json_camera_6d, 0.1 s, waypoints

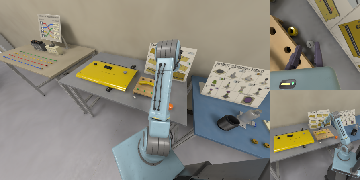R 220 -141 863, -38 24 89, 75 -48 45, 38. Head -30 47. Camera 595, 0 -68 -73
{"arm": {"position": [0.220, -0.141, 0.863], "rotation": [-0.536, -0.844, 0.004, 0.755, -0.477, 0.450], "gripper": 0.038}, "head": [-0.523, 0.821]}

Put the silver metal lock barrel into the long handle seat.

{"arm": {"position": [0.215, -0.132, 0.876], "rotation": [-0.541, -0.841, 0.006, 0.755, -0.483, 0.444], "gripper": 0.038}, "head": [-0.516, 0.821]}
